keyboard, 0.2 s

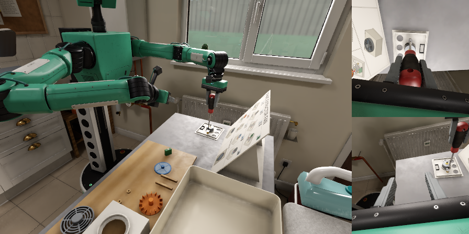R -38 291 719, 39 46 80, 90 0 -44, 56. L 187 342 798, 0 100 0, -77 0 64, 33. Base. Camera 525, 1 47 88, 100 -3 0

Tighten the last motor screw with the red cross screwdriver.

L> q24 x33
